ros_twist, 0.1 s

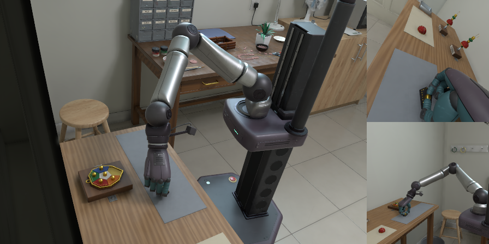R 508 316 2, 0 1 -100, 14 99 1, 2, tips 17 34 106, 18 57 107, 6 44 70, -10 40 62, -21 40 56. Camera 699 938 721, -29 -77 -57, -96 27 11

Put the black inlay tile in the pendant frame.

twist: {linear: {x: 0.016, y: -0.009, z: 0.052}, angular: {x: -0.04, y: -0.01, z: 0.04}}
gripper: {position: 0.001}
thumb: {thumb_x: 0.000, thumb_y: 0.000, thumb_z: 0.000}
index: {index_x: 0.000, index_y: 0.000, index_z: 0.000}
middle: {middle_x: 0.000, middle_y: 0.001, middle_z: -0.018}
ring: {ring_x: 0.000, ring_y: 0.000, ring_z: -0.013}
little: {little_x: 0.000, little_y: 0.000, little_z: 0.000}
